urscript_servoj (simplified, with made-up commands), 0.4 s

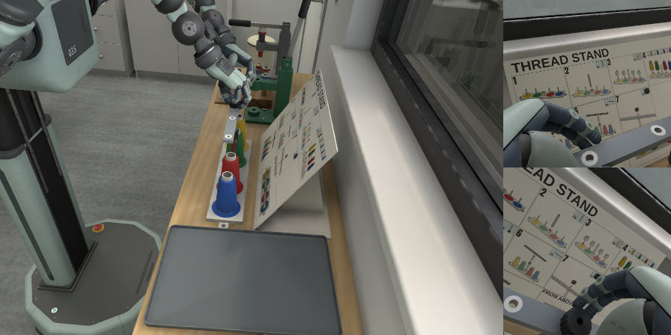R joints 140 -9 44 111 44 2 45, 495 -2 1006, 6 17 -98, 94 -34 0, 23, tips 11 22 104, 21 57 105, 5 58 105, -9 34 51. L joints 122 58 38 121 6 9 -22, 496 132 992, -1 -71 -70, -100 1 0, 22, tips 12 -22 104, 20 -57 105, 6 -56 105, -8 -34 55. Torso joints 754. Base. Camera 559 -788 1430, -1 78 -62, 100 6 7
right: servoj([2.4464, -0.1512, 0.7639, 1.9391, 0.7762, 0.0427, 0.7901])
right: rq_move(181)
right: set_thumb([0.011, 0.022, 0.104])
right: set_index([0.021, 0.057, 0.105])
right: set_middle([0.005, 0.058, 0.105])
right: set_ring([-0.009, 0.034, 0.051])
left: servoj([2.1300, 1.0105, 0.6549, 2.1135, 0.1045, 0.1547, -0.3891])
left: rq_move(185)
left: set_thumb([0.012, -0.022, 0.104])
left: set_index([0.020, -0.057, 0.105])
left: set_middle([0.006, -0.056, 0.105])
left: set_ring([-0.008, -0.034, 0.055])
set_torso([0.754])
set_base([0.000, 0.000, 0.0000])

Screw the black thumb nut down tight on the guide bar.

right: servoj([2.4042, 0.1357, 0.6131, 1.9689, 0.2643, 0.0905, -0.1412])
right: rq_move(145)
right: set_thumb([0.012, 0.014, 0.104])
right: set_index([0.021, 0.065, 0.105])
right: set_middle([0.005, 0.066, 0.105])
right: set_ring([-0.009, 0.034, 0.052])
left: servoj([2.1299, 1.0127, 0.6540, 2.1127, 0.1037, 0.1523, -0.3909])
set_base([0.000, 0.000, 0.0002])
